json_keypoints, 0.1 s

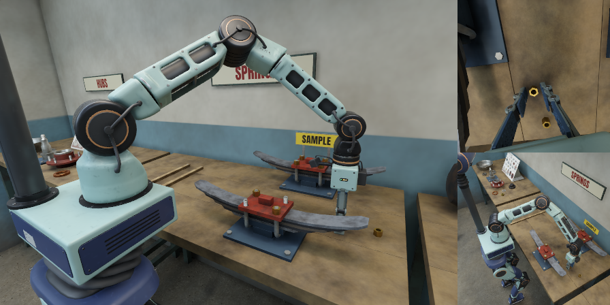R 430 -397 22, 0 0 -100, 99 13 0, 34. Base. Camera -233 -484 431, 79 54 -29, 55 -83 -6
{"arm": {"points": [429.8, -397.6, 141.8, 402.7, -400.7, 21.8, 456.7, -393.6, 21.8]}, "base": [0.0, 0.0, 0.000]}

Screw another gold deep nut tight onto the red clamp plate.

{"arm": {"points": [429.7, -397.4, 141.9, 419.5, -398.3, 21.9, 439.7, -395.6, 21.9]}, "base": [0.0, 0.1, 0.000]}
